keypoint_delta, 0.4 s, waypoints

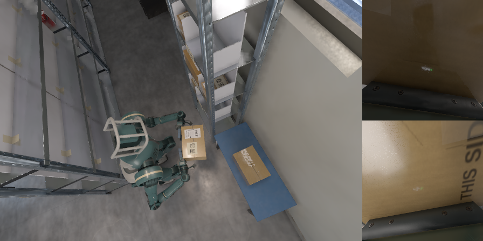R -262 1379 308, -17 0 99, -1 100 0, 80. L -268 1378 418, -6 1 -100, 1 -100 -1, 78. Base. Camera 1619, -17 91 38, 98 19 0

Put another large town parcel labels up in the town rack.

R501497511488501499491501499 L503498486487500501490500501 B500503500
